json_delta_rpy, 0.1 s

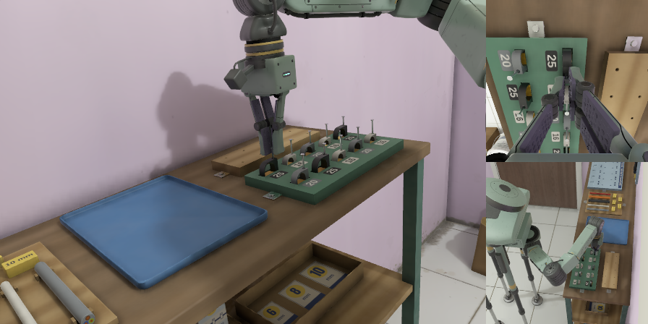R 602 54 65, 0 0 -100, 100 0 0, 5. Base. Camera 150 525 268, 71 -62 -33, -68 -72 -13

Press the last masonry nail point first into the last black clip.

{"arm": {"grip": 0.32}}
